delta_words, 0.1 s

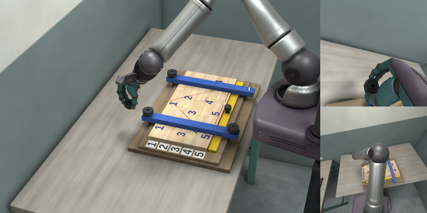R -128 1011 1424, -1 100 0, -63 0 78, 30, tips 16 22 124, 24 67 125, 6 68 125, -10 43 56, -22 42 51. Base. Camera 1148, -1 59 81, 100 2 0

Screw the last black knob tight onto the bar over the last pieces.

R right 68 away 28 tipaway 0 close 15t500519495i499491497m500490497r500500500l500500500 B500500500
